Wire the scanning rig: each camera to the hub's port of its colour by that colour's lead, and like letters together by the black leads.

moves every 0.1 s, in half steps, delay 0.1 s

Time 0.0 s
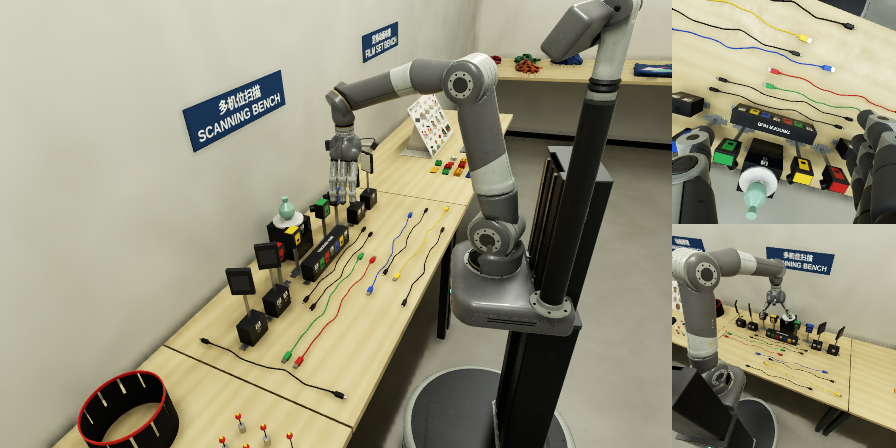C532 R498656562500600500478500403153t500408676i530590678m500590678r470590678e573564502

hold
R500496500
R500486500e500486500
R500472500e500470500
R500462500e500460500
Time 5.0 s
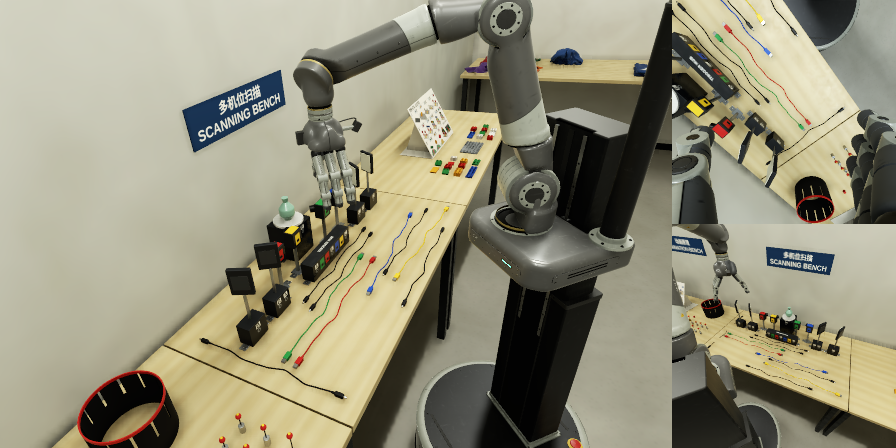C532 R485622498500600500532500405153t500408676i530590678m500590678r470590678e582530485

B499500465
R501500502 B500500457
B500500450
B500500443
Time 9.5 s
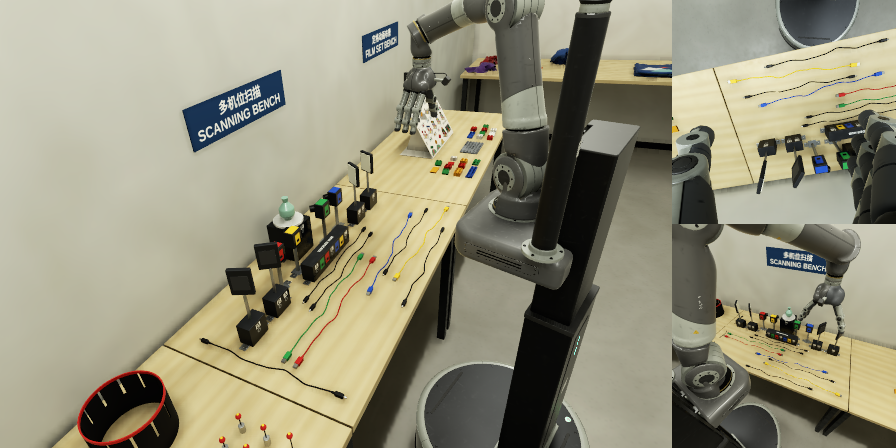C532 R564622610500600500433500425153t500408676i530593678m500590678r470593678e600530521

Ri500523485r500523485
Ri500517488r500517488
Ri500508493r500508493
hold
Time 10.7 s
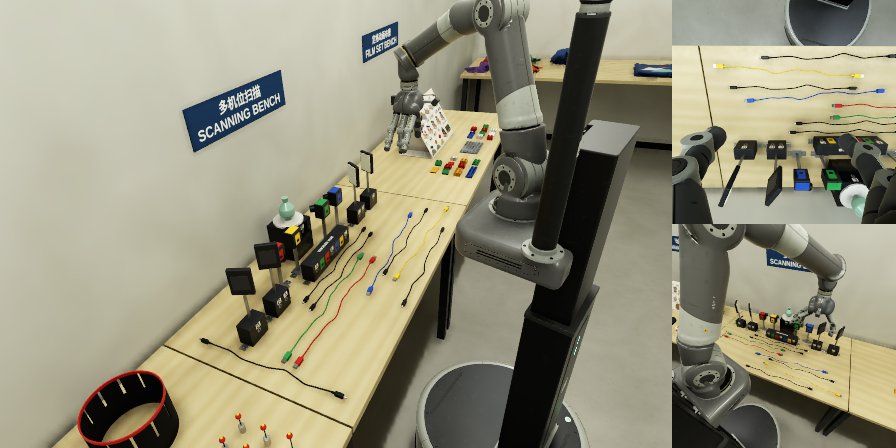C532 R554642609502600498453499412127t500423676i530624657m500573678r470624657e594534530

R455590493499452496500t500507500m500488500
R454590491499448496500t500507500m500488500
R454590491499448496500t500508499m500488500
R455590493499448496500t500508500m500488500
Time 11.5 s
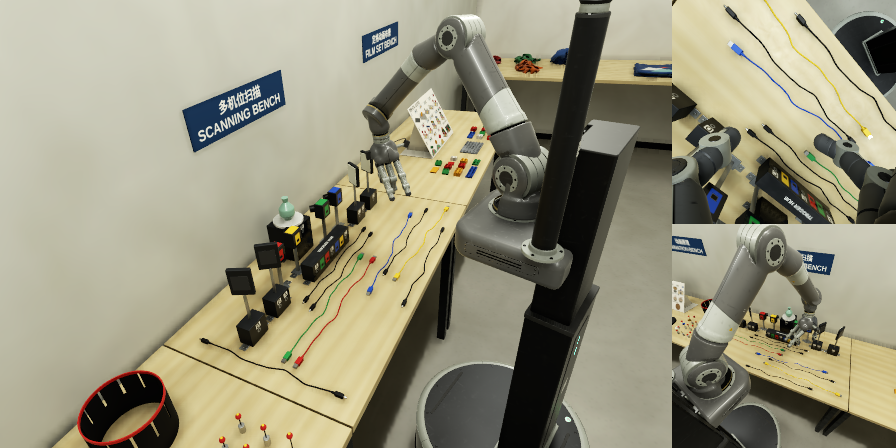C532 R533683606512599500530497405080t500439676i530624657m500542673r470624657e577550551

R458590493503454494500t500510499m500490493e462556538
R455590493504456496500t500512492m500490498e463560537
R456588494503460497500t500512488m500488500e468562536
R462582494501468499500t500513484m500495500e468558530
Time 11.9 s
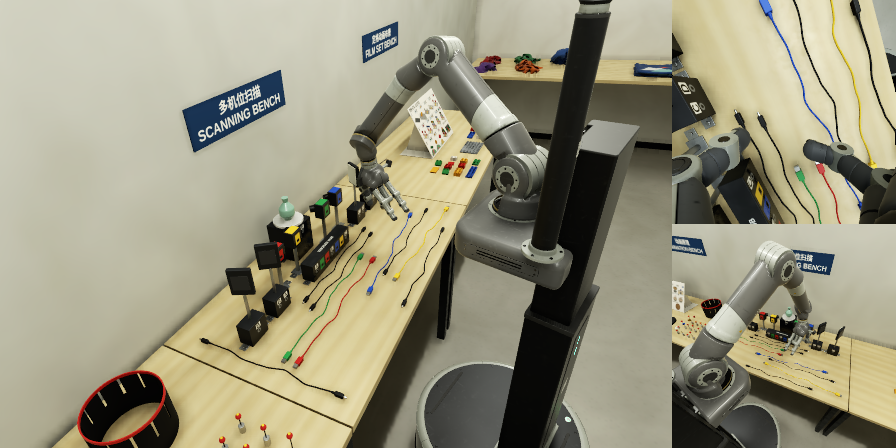C532 R523704604515599507563496422054t500452674i530624657m500528660r470624657e567563560

R470570498503476500500t500511488m500495500e467550517
R480554496503486500500t500509494m500497500
R489538497503494500500t500506498
R494518500t500505500
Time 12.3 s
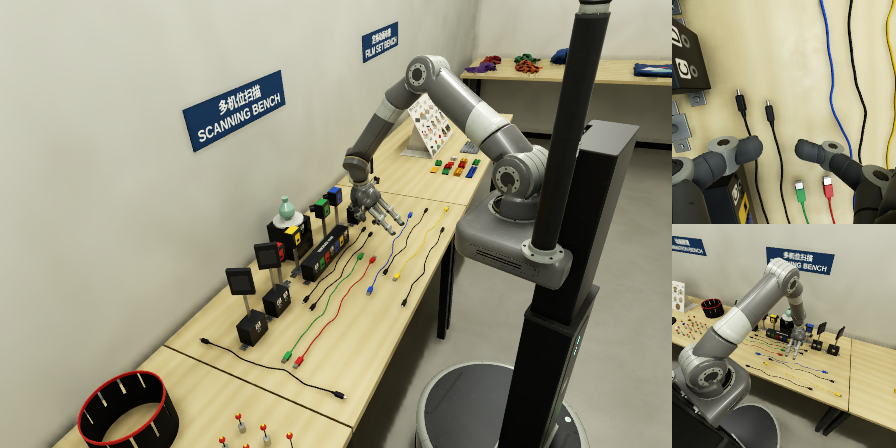C532 R516720603515598510577495436030t500467658i530624657m500521660r470624657e560575565

Rt500505501
Rt500506501
Rt500506500
Rt500505500
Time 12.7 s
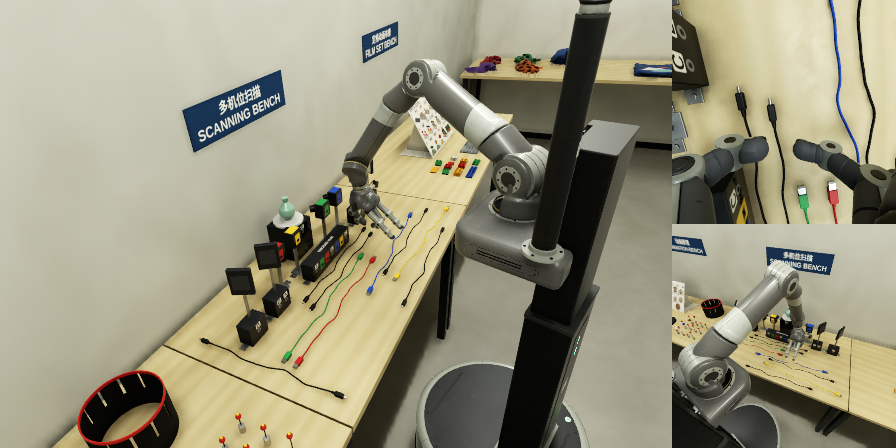C532 R515722603514598511577496436023t500473658i530624657m500519660r470624657e558577565

Rt500501499i500499501m500496499r500499501
R501498501t500505497i500495504m500490495r500495504
Rt500501499i500500501m500498499r500500501
Rt500501500i500502499m500504501r500502499
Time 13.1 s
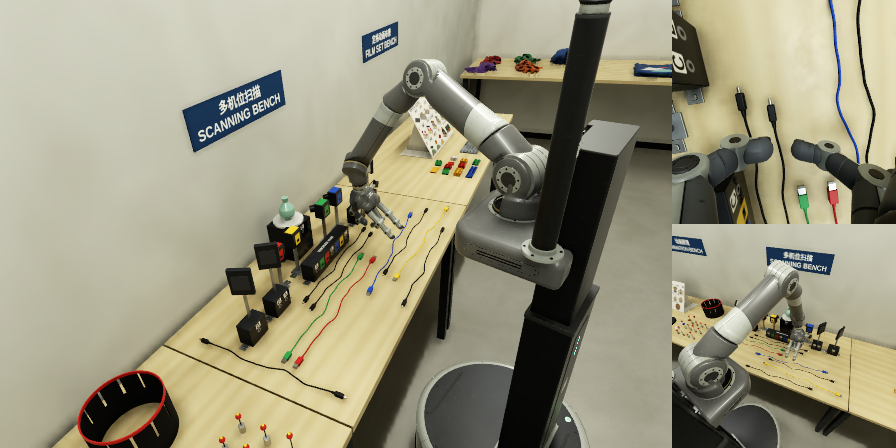C532 R516722603514598511577496436015t500477657i530623658m500515659r470623658e559577565

Rt500500501
hold
Rm500501501
R499512501i500501499r500501499
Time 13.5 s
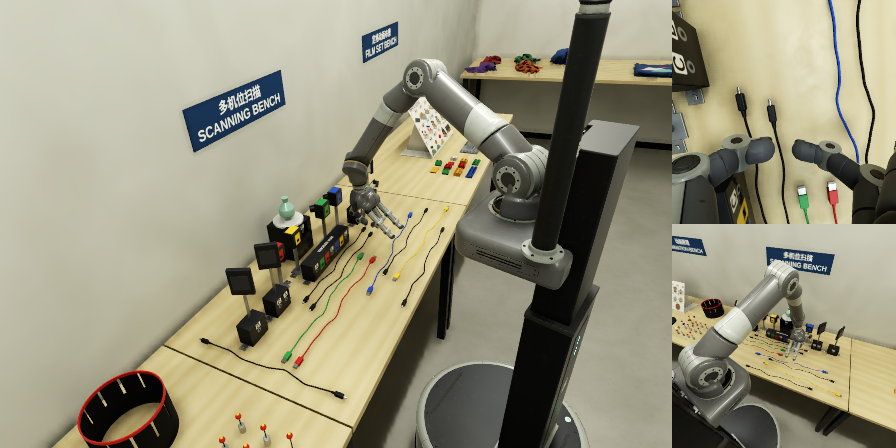C532 R516722603514598511577496436017t500478658i530624658m500519660r470624658e559577565

R496532504500502500500
R494546505499504501500
R493552504499508501500
R496548504500508500500
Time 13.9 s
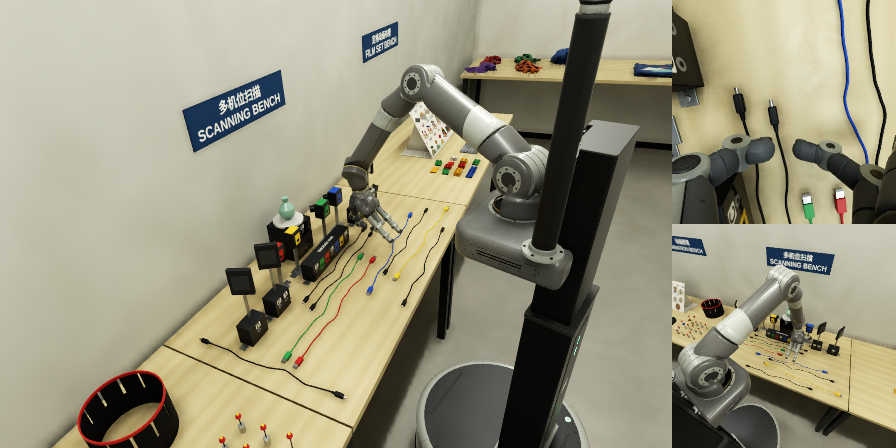C532 R515728604514598510576496435017t500478658i530623658m500519660r470623658e557582567

R496536501
R497526500
R500520500
R500514500
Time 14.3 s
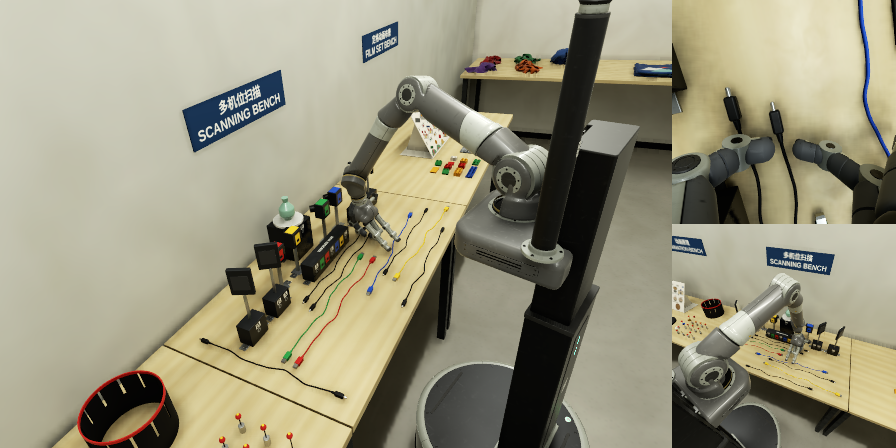C532 R514737605515598510574495432017t500478658i530623658m500519660r470623658e554589568

hold
Rt500500501
hold
Rt500504501m500495500
hold
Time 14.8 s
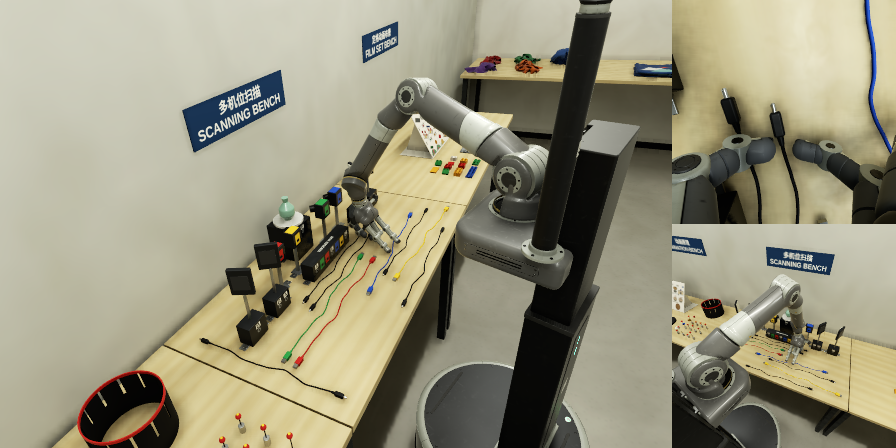C532 R514738605514598510574496433016t500479657i530623658m500519660r470623658e554590568

Rt500504501m500495500
Rt500503501m500495500
Rt500503501m500495500
Rt500503500m500495500
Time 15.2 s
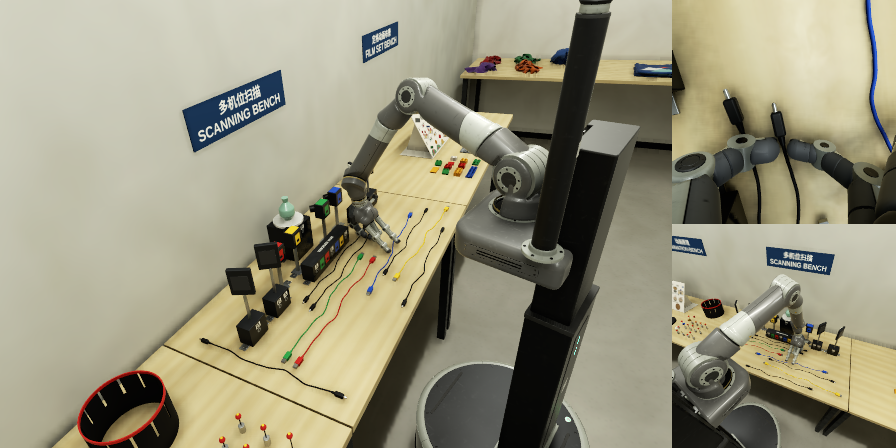C532 R514738605514598510574496433006t500483657i530623658m500512660r470623658e554590568

Rt500504500m500495500
Rm500495500
R503500497t500499501m500495500
R501494499t500502499i500500499m500495497r500500499
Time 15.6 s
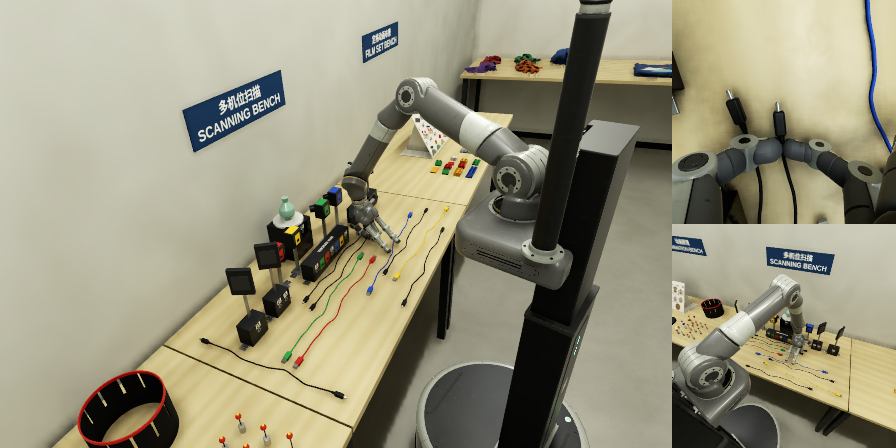C532 R514738605514598510574496433000t500486658i530623658m500508661r470623658e554590568

R505486506501506501500t500504498i500499501m500494496r500499501
R513478520501514504500i500498501r500498501
R524474535501520504500i500499501r500499501
R532476549503524506500i500497502m500494497r500497502
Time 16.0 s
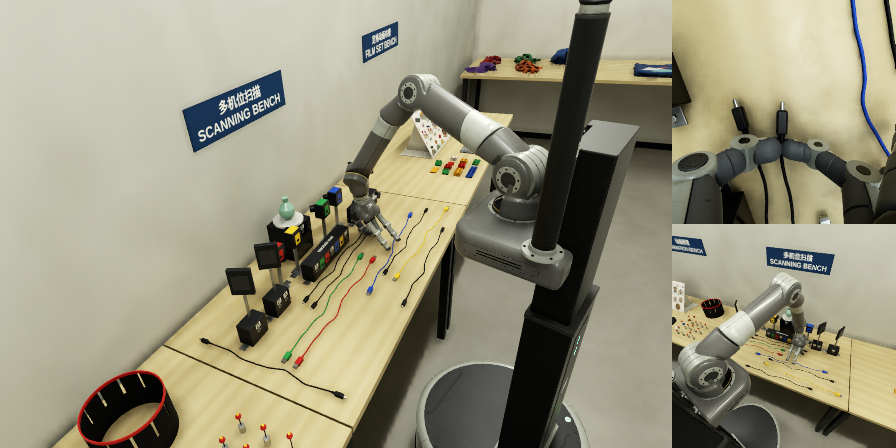C532 R516734608513599510569498427000t500485658i530620661m500507660r470620661e556588569

R538480555504526507500t500505498i500493505m500493496r500493505
R542484559505528506500t500505497
R543488561504532504500t500506497i500492505m500492495r500492505
R540492561504532504500i500492505m500491495r500492505
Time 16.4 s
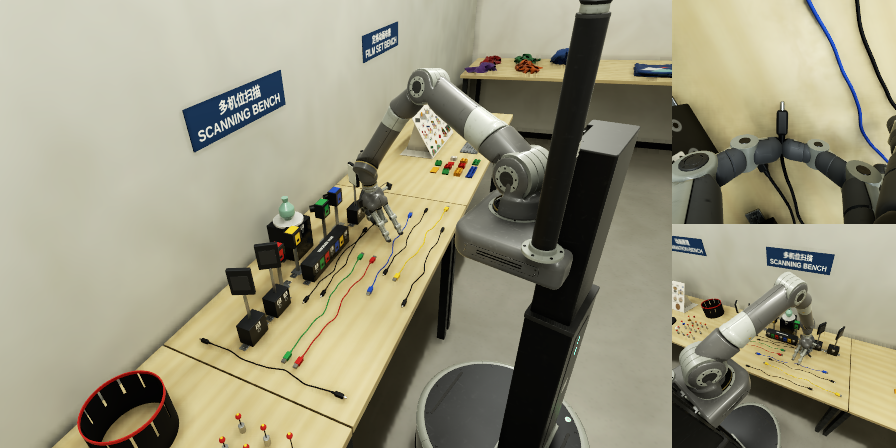C532 R524730620511599511552503415000t500486658i530614665m500507660r470614665e563585572

R543494564501532504500m500490494
R547494568500534506500t500507496i500497502m500489493r500497502
R548496572498536507500
R548500572498536507500t500508496m500488493
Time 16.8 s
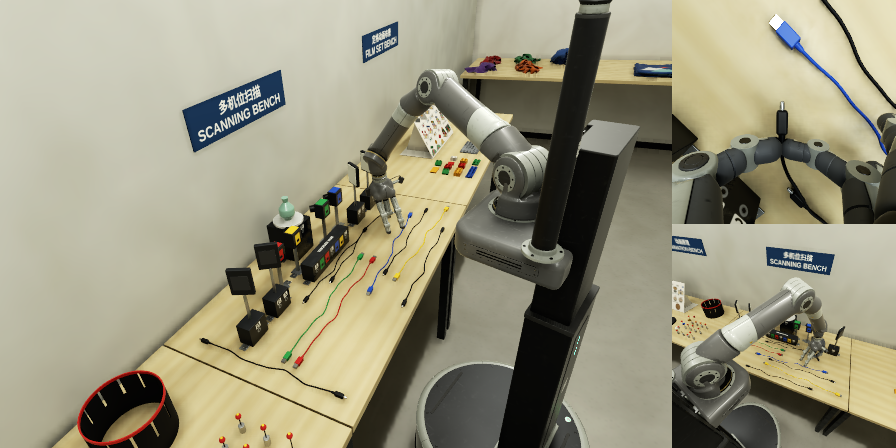C532 R534729635510599508527505404000t500486658i530607670m500507660r470607670e570587578

R548500572500530506500t500508495m500487492
R550500574500524506500t500509495m500486492
R550502574501520507500i500499501m500485491r500499501
R550506574501518507500i500495503m500486492r500495503
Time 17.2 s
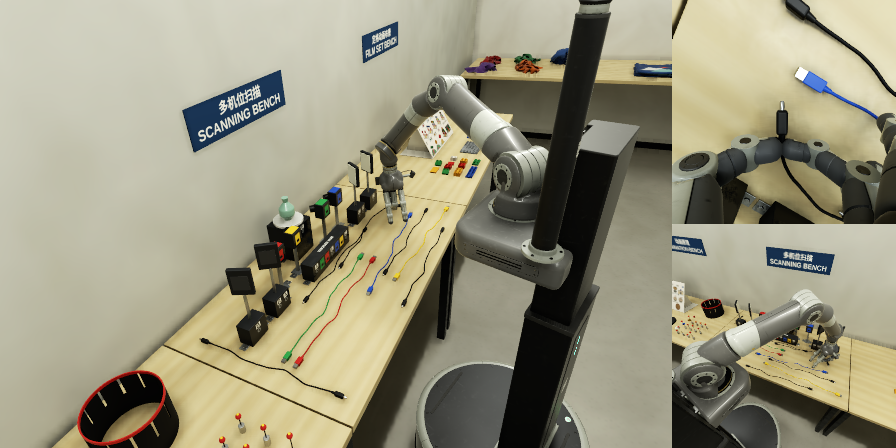C532 R545729651506600505505505400000t500486658i530607670m500507660r470607670e580594584

R546506570500518508500t500507496i500492504m500489493r500492504
R543508564498518510500i500493504r500493504
R542508562498516510500i500493503m500488493r500493503
R540510561498516510500
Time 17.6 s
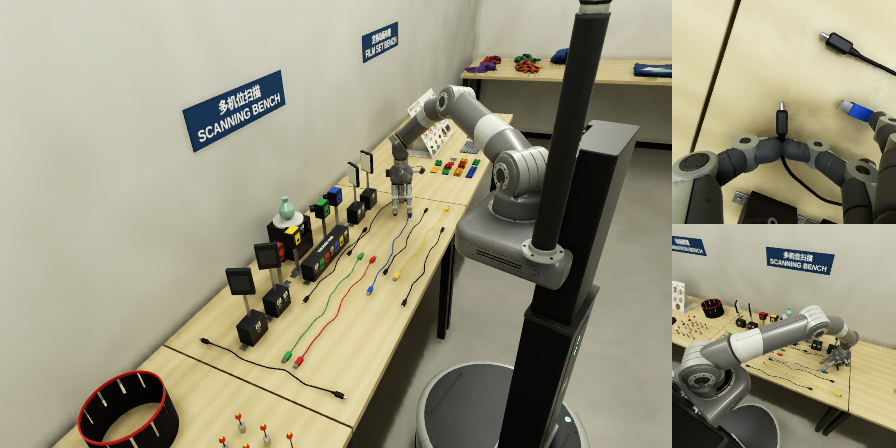C532 R556731667500600503490503401000t500486658i530600674m500507660r470600674e588604590

R539512559498516510500i500496502r500496502
R539514559498514510500t500509495m500486492
R534514551498512510500t500508496m500488493
R521510535501508507500t500509495m500486492
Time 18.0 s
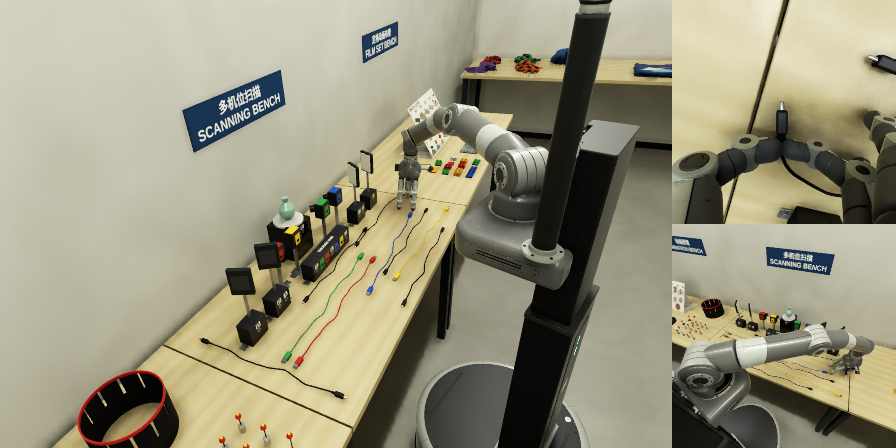C532 R564733680493600501479499402000t500486658i530595676m500507661r470595676e594620593

R508504520501504504500t500511494m500484490
R504502519501504504500t500511493m500483489e507558499
R509510516500506503500t500510494i500498501m500484490r500499500e510566496
R515516510e504556496
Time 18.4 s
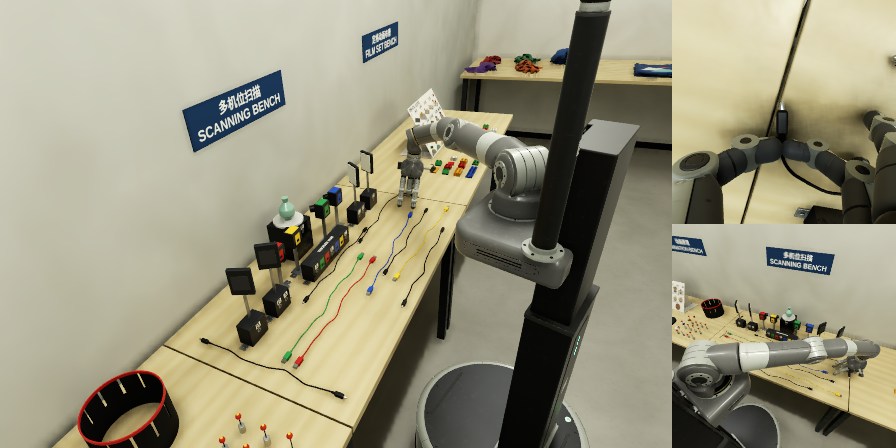C532 R566734684489599501475498403000t500486658i530596676m500507661r470595676e596633593

R508518503t500509494i500500499m500486490r500502499e502536496
R503516503t500501497i500506497m500497495r500514493
Rt500492499i500519489m500511498r500522488
Rt500488501i500518489m500516500r500519488
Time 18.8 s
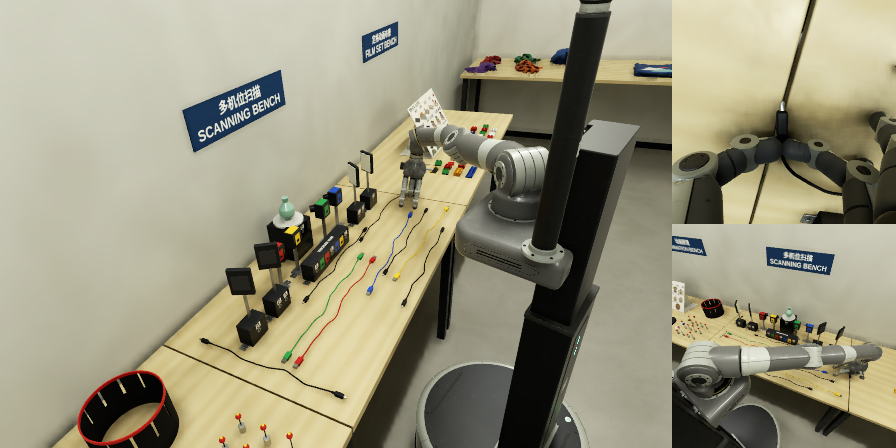C532 R568736685489599499473496404000t500486658i530603672m500508659r470602673e596642592

Rt500488501i500519486m500516502r500516489
R496500504t500493500i500513489m500509501r500512491
Ri500507494
Rt500499500i500501499
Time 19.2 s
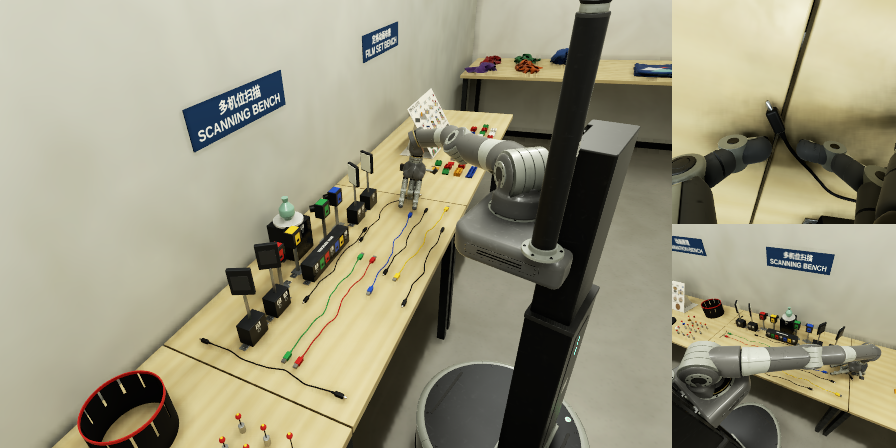C532 R568737685489599501473498404026t500475658i530625657m500523660r470623658e597642592

hold
hold
R499490501
R499470501
R500448500t500505500m500495500
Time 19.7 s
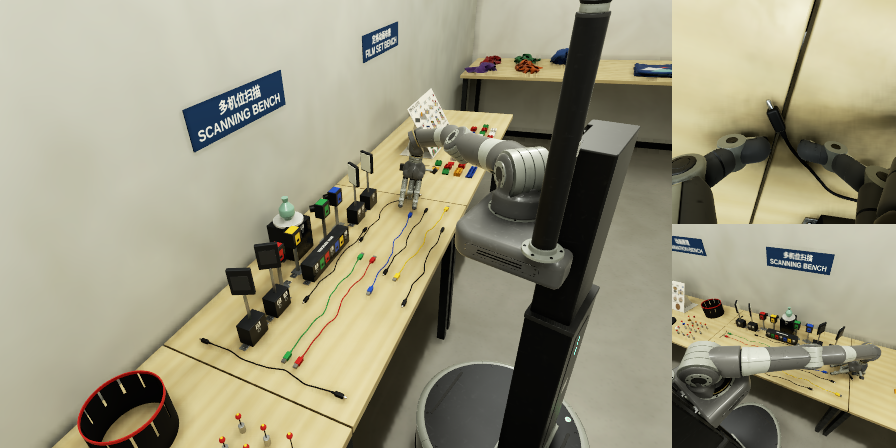C532 R568736685489599501474498404027t500474658i530625657m500524660r470624658e597641592

R501432499
R500442497t500501500m500499500
R499470499t500505498i500497502m500493497r500499501
R500494500t500500499i500499500m500498499r500501499
